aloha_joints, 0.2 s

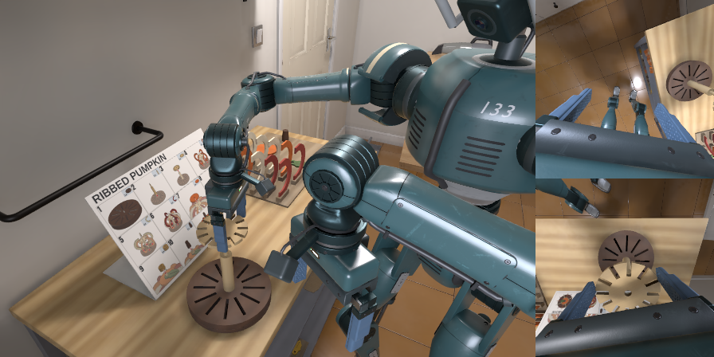R joints 79 44 -81 98 -97 93 98, 478 -199 227, 0 1 -100, 71 71 0, 105. L joints 91 29 -78 93 -89 102 -116, 477 109 327, 0 0 -100, 0 -100 0, 110. Torso joints 469. Base. Camera 686 334 719, -41 -73 -54, -87 49 -1
[1.582, 0.513, -1.364, 1.625, -1.549, 1.782, -2.026, 1.00, 1.382, 0.766, -1.407, 1.711, -1.694, 1.617, 1.714, 0.95, 0.469, 0.000, 0.000, 0.000]

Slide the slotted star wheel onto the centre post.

[1.582, 0.513, -1.363, 1.625, -1.549, 1.782, -2.026, 1.00, 1.376, 0.768, -1.410, 1.722, -1.706, 1.608, 1.732, 0.86, 0.469, 0.000, 0.000, 0.000]
